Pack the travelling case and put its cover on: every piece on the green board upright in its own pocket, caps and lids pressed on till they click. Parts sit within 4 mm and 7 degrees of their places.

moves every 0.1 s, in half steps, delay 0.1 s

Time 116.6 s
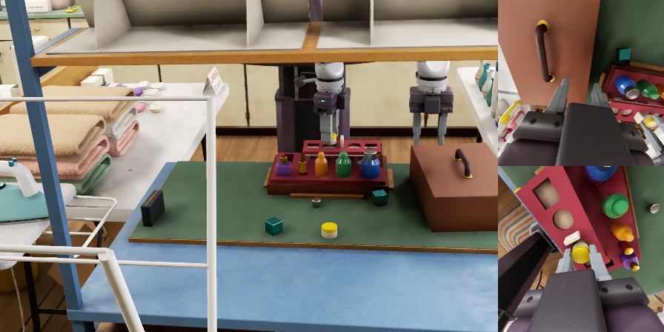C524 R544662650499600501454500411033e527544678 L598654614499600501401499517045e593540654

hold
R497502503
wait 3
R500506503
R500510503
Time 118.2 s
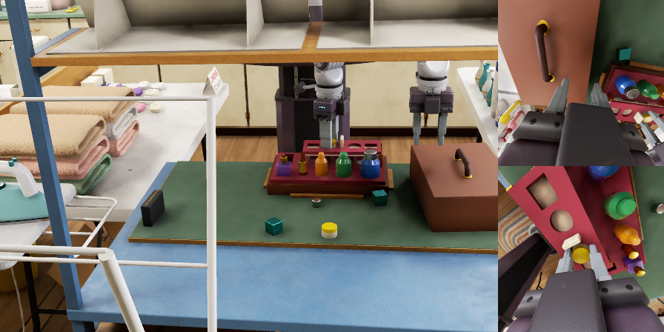C524 R544666651499600501454500411041e527547677 L598654614499600501401499517045e593540654

hold
R499498501
R499484501
R494468500500502500500
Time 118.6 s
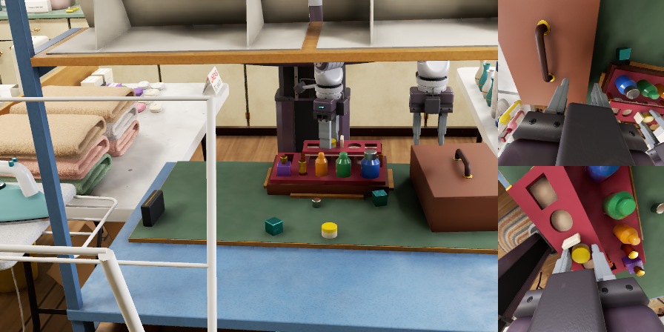C524 R544665651499600500454500411041e527546678 L598654614499600501401499517045e593540654

R473460489500508500500
R448460477497518500500
R424478467496526501500
R408498461496530501500
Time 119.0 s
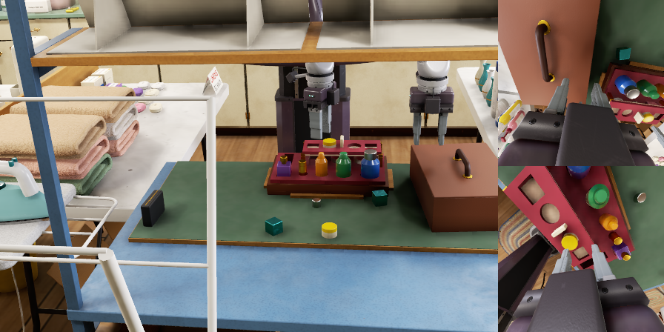C524 R534657646500600499444499417041e519539677 L598654614499600501401499517045e593540654

R402508458496534501500
R401510456496534501500
R401510456496534501500e440504469 Le499498501
R401510456494534500500
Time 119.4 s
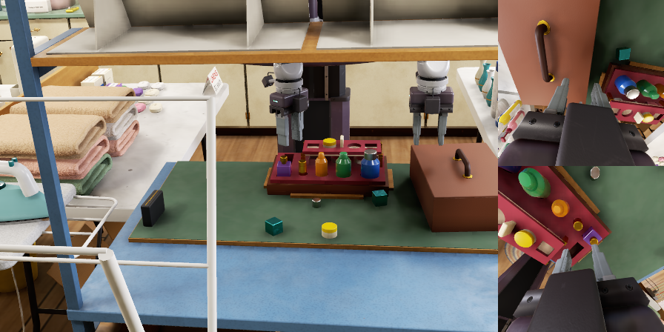C524 R513658636499600496425497434041e506540671 L598654614499600501401499517045e593540654

R402510458494534500500
R401510456494534500500
R401508456494534500500
R401510456494534500500
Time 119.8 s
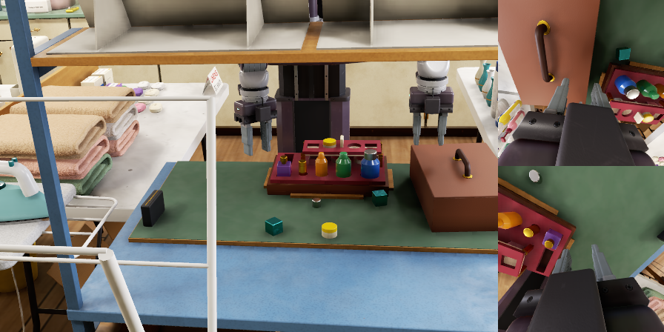C524 R492660627499600493411496455041e492543667 L598654614499600501401499517045e593540654

R403510457494534500500
R403510457494534500500
R401510456494534500500
R402510458493532498500
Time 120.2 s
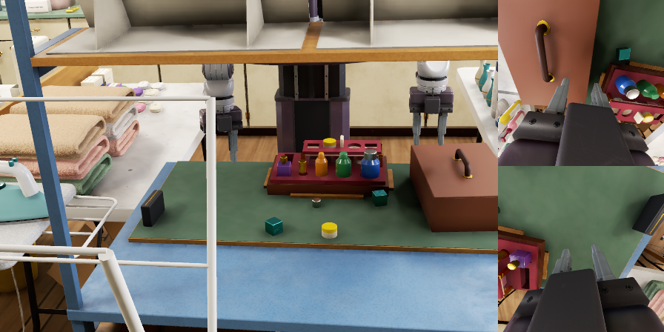C524 R471662617498600490402496479041e479549664 L598654614499600501401499517045e593540654

R403510457493532498500
R403510457493534498500
R403512457493534498500
R405512458493532498500
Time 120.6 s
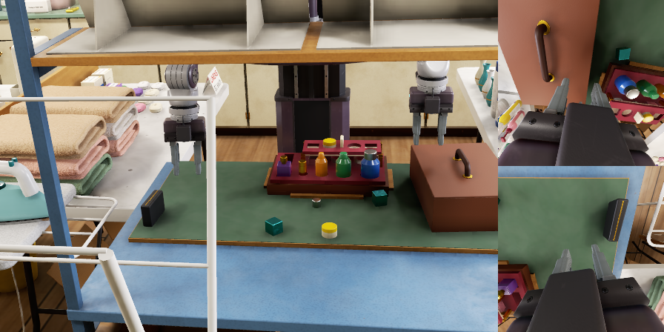C524 R450664607497599487400498504041e467558663 L598654614499600501401499517045e593540654

R415512462494530497500
R430512470494524497500
R452518479496516498500
R475522488497510500500
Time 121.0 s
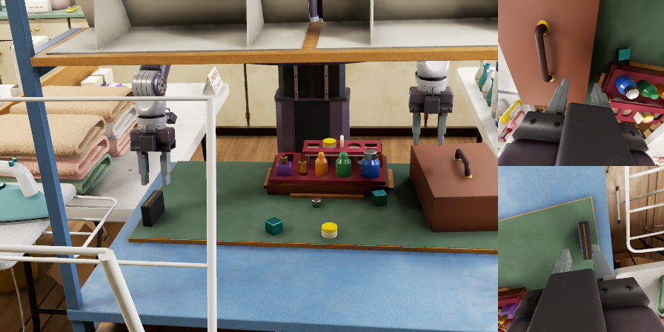C524 R435666601497599484402501522041e459570662 L598654614499600501401499517045e593540654

R490516496
hold
hold
hold
hold
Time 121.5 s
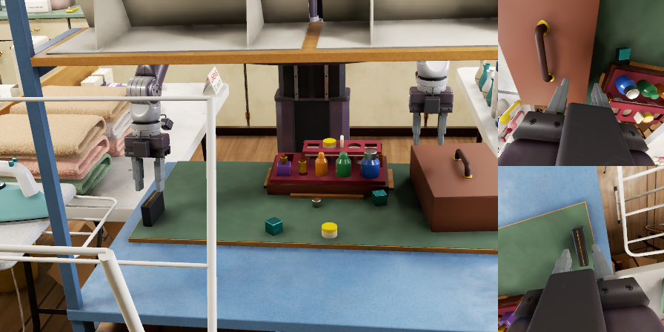C524 R433668600497599484403501524041e458573662 L598654614499600501401499517045e593540654

hold
R501502501
hold
R501500501
R501500501
hold
R501504501500500500495
R500514503
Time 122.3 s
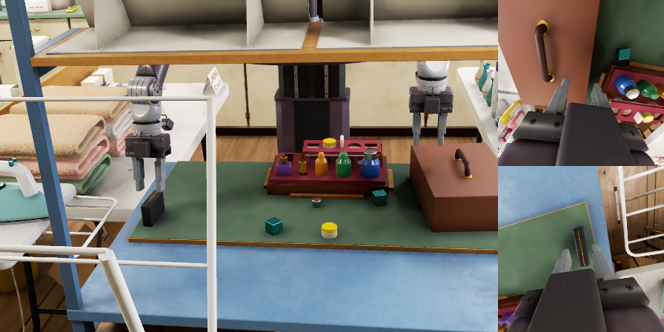C524 R434668600497599484403501524036e459573662 L598654614499600501401499517045e593540654

R500528503499502501500
R499540501
R499544501
R499536501500500500500
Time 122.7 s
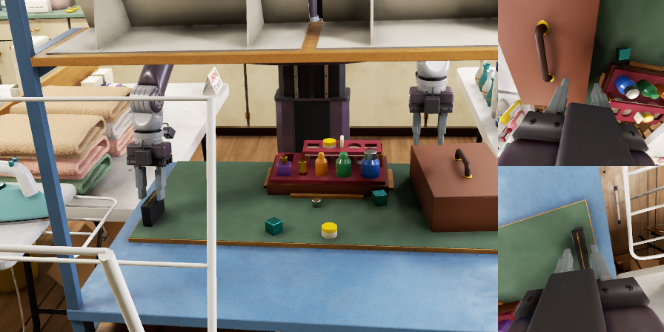C524 R433676600496599484403500525036e458580661 L598654614499600501401499517045e593540654

R501524501
R501510501
hold
hold
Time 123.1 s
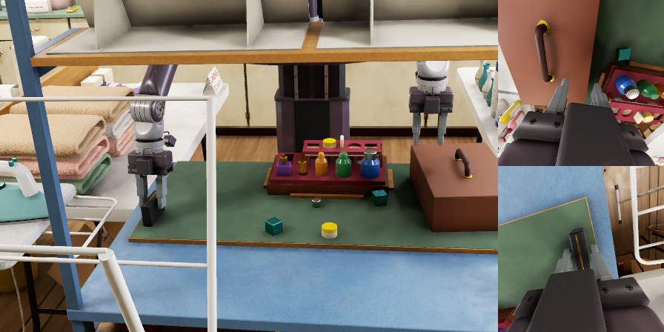C524 R434679600496599484403500525036e458583661 L598654614499600501401499517045e593540654

hold
R500502503500500500480
hold
hold
R500500500
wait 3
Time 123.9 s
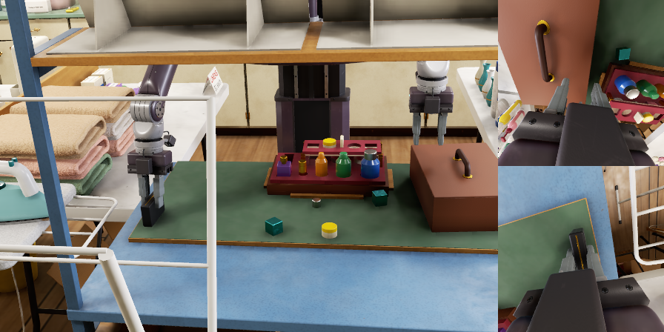C524 R434679600496599484403500525024e458583661 L598654614499600501401499517045e593540654

hold
R500500503
R506490506500500500490
R512478510
R535472522
R557472537500498500500
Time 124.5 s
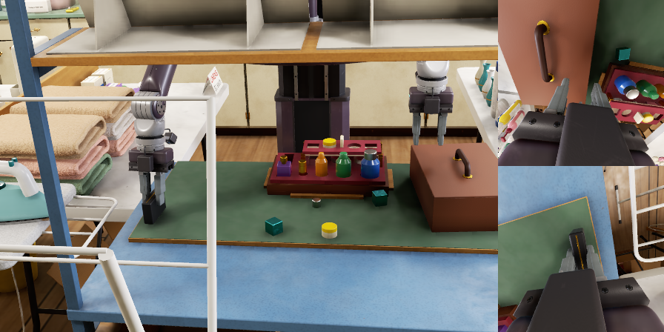C524 R435676601496599483403500525024e460575661 L598654614499600501401499517045e593540654

R575474550
R586478559501498499500
R592480562501496499500
R593480560
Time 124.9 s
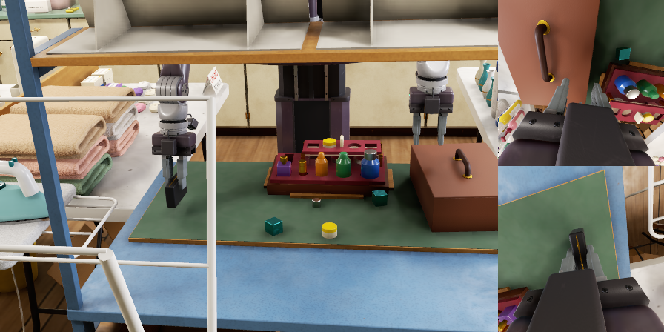C524 R452670612496598483403500523024e469558663 L598654614499600501401499517045e593540654

R593478560501498499500
R592478559501498499500
R592480559501496499500
R590480560
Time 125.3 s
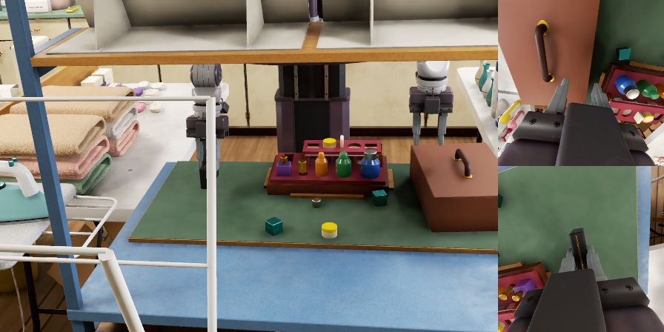C524 R472665624496598483402500521024e481546667 L598654614499600501401499517045e593540654

R592480562501496499500
R593480560
R595480562
R595482562500498500500
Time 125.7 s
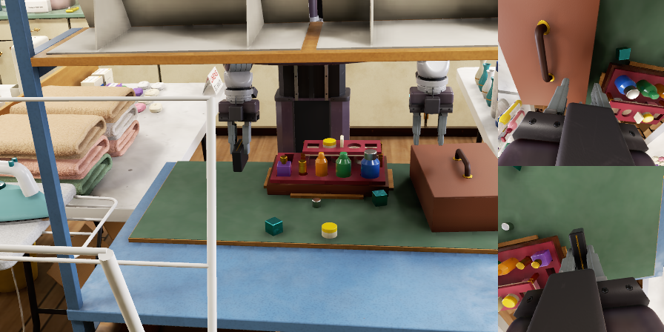C524 R491660637496598483402500519024e494539675 L598654614499600501401499517045e593540654

R593488563500496500500
R590498563501496499500
R574520551
R554540537
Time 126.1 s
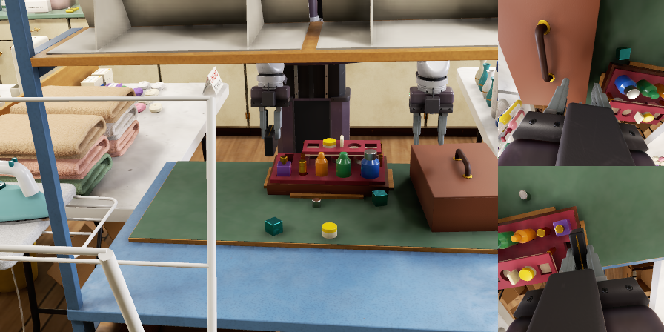C524 R510658649496598483401499517024e506539687 L598654614499600501401499517045e593540654

R532544522
R517536512
R506520506
R501506504500498500500
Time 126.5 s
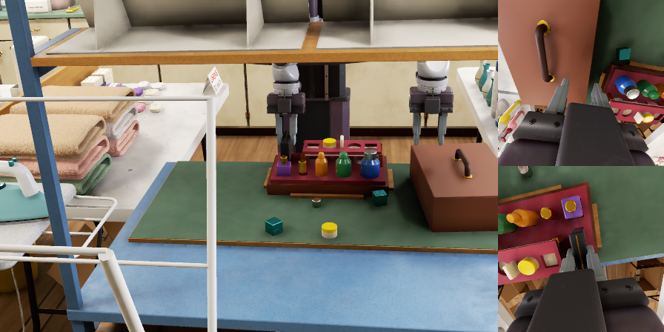C524 R517666653496599483401499517024e509546688 L598654614499600501401499517045e593540654

hold
R500502500500500500500
hold
hold
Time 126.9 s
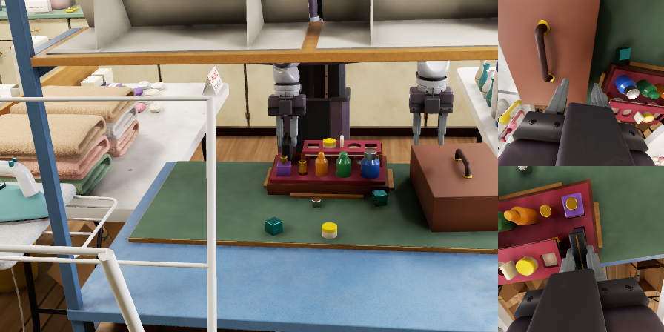C524 R517666653497599483401499516024e509546687 L598654614499600501401499517045e593540654

hold
hold
R498506504
R498512504
R498518504
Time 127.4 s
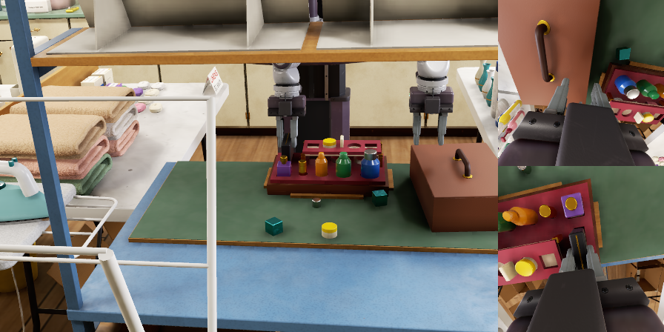C524 R517668653497599483401499516024e509547688 L598654614499600501401499517045e593540654

R497522503
R499526501
R500530500
R501526501
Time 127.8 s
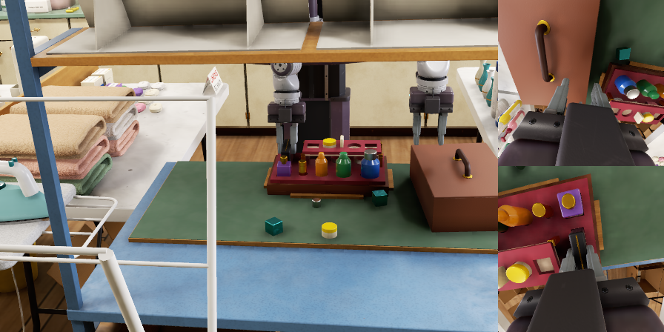C524 R516673653497599484401499516024e509552687 L598654614499600501401499517045e593540654

R500518503500500500500
R499508501
hold
hold
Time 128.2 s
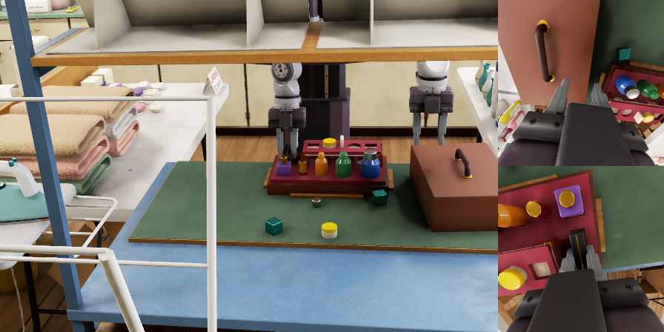C524 R516675654497599484401499516024e509554687 L598654614499600501401499517045e593540654

R499504501500500500517
hold
hold
hold
hold
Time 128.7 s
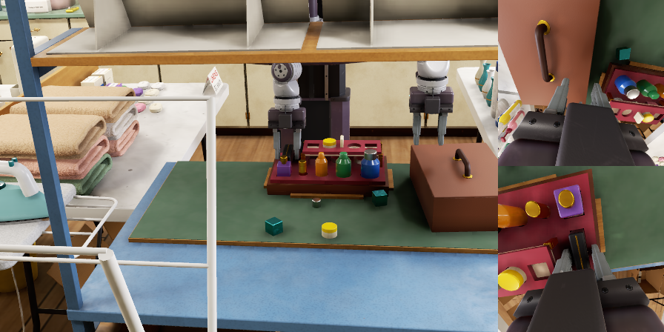C524 R516675653497599484401499516041e509554687 L598654614499600501401499517045e593540654

hold
Re497502511
R500498500e492504518 Le501502504
R499484501
R500466497
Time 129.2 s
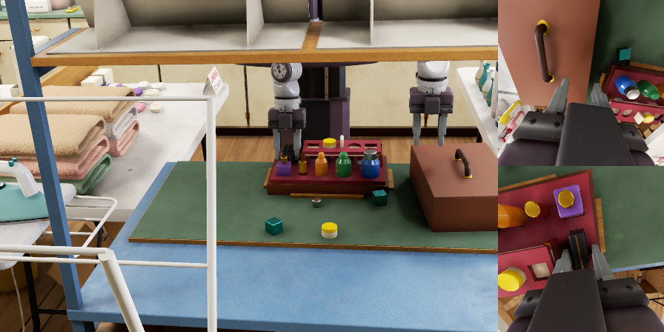C524 R516675653497599484401499516041e508554689 L598653614499600501401499517045e593540655

R498448486499496499500
R495438472497490497500
R490452443494482497500
R487472416493474496500
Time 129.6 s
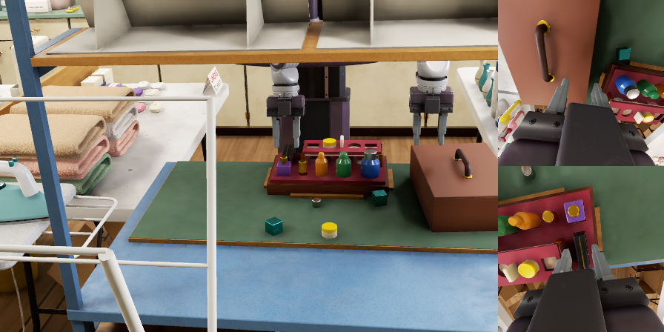C524 R516663649499598482401501511041e506544687 L598654614499600501401499517045e593540654

R484486402492470494500
R481496399489470494500
R483506401487470495500
R483514403485470495500
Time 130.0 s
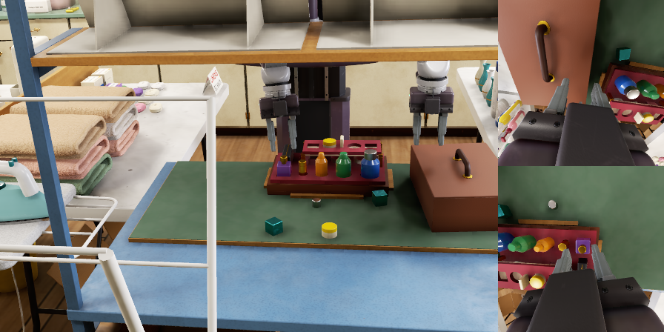C524 R513660627508597476401506490041e501546675 L598654614499600501402499517045e593540655

R484520405485470495500
R485522403485470495500
R485524403483472497500
R484524405482472498500
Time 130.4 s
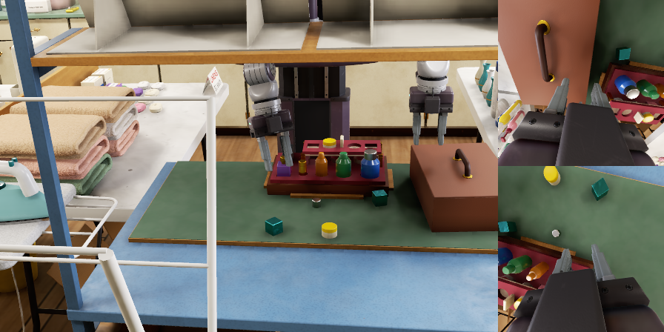C524 R509665606518594470406507467041e495561668 L598654614499600501401499517045e593540655

R485522403482472498500
R485522406483472500500
R487522416484476498500
R489520430484480498500
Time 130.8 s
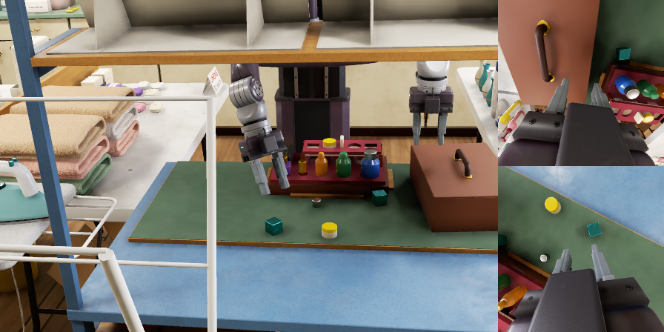C524 R506670585526590464415504448041e490580661 L598654614499600501401499517045e593540655

R493520455489486500500
R495520474493492501500
R497512489
R500504497497500500500
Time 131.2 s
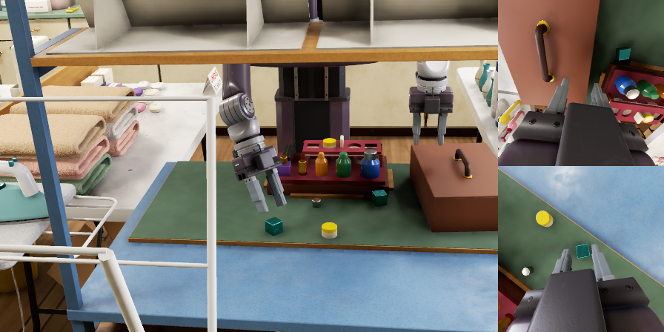C524 R504674576529587461420501440041e488590659 L598654614499600501401499517045e593540655

hold
hold
R501512501
R503524503500498500500
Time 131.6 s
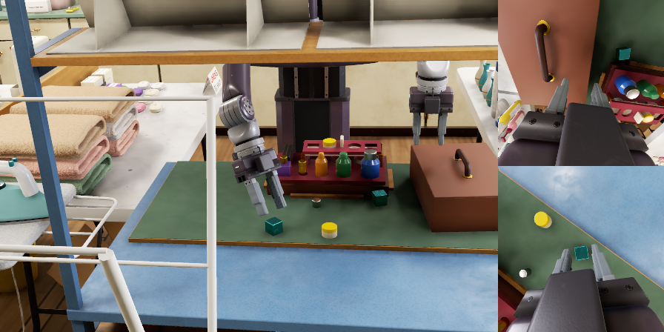C524 R505674576530587460420500441041e489591659 L598654614499600501401499517045e593540655

R503534503
R500536500
R499530501
R500518503
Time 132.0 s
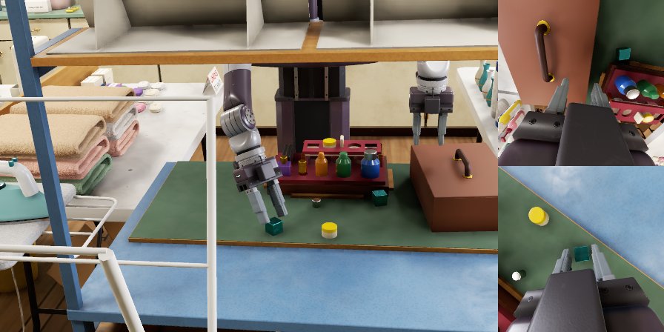C524 R505681576530587461420500440041e489598659 L598654614499600501401499517045e593540655

R500508503
hold
hold
R500500500
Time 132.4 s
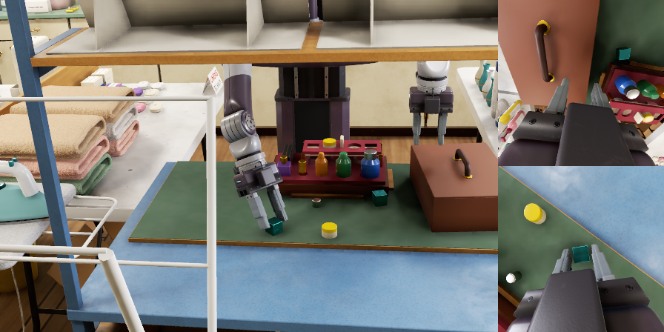C524 R505682576530587461420500440041e489599659 L598654614499600501401499517045e593540655

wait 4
R499500501
hold
hold
hold
R499500501499500499486
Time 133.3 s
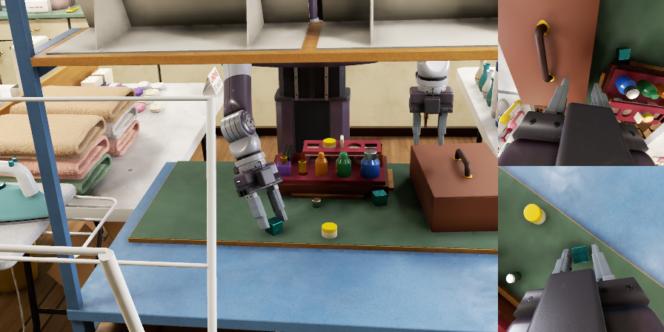C524 R505682576530587461420500440041e489599659 L598654614499600501401499517045e593540655

hold
R500500503500500500500
R500502503500500500497
R501496504
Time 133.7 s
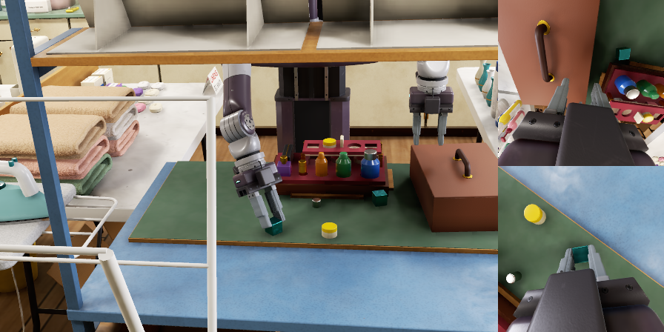C524 R505682576530587460420500440029e488599659 L598654614499600501401499517045e593540655

R505484509500498500500
R518472522501494501500
R534468539503488503500
R550464555503484503500
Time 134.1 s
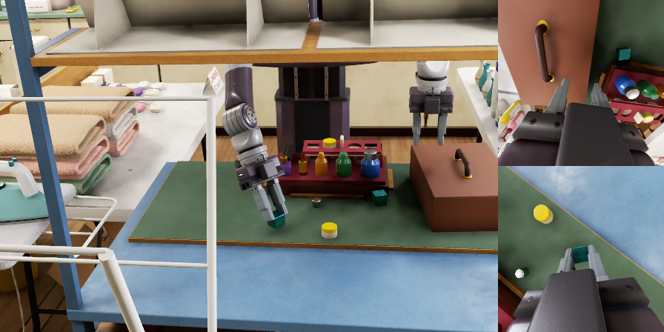C524 R509677580531587462423500436029e490590661 L598654614499600501401499517045e593540655

R561460567503480503500
R566460572504476502500
R569460575503476500500
R567460574503476500500
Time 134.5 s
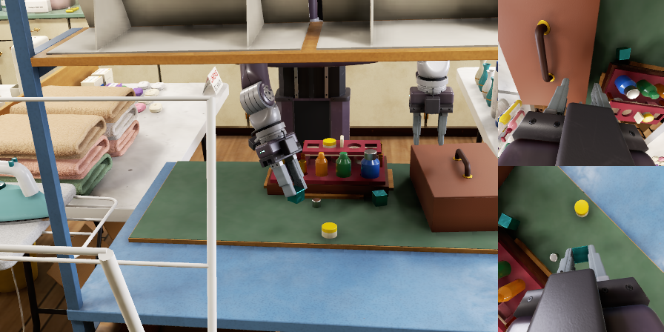C524 R522668594535588468434499425029e497575667 L598654614499600501401499517045e593540655

R569460575503476500500
R569460575503476500500
R569460575503476500500
R569462575503476500500
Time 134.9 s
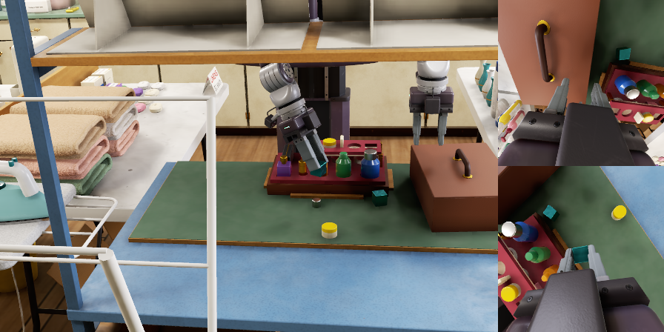C524 R537659610539589475447499415029e503563675 L598654614499600501401499517045e593540654

R570466577501476499500
R572476578501476499500
R573488580500474497500
R573502580502474496500
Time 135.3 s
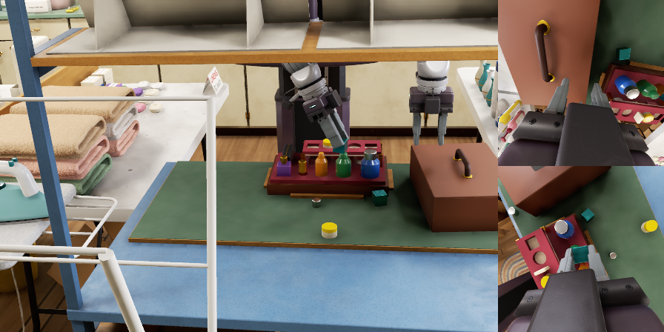C524 R552654626543588482463500407029e509556684 L598654614499600501401499517045e593540654

R573514580502476496500
R569520575500478497500
R559520565500480497500
R544518549499484496500
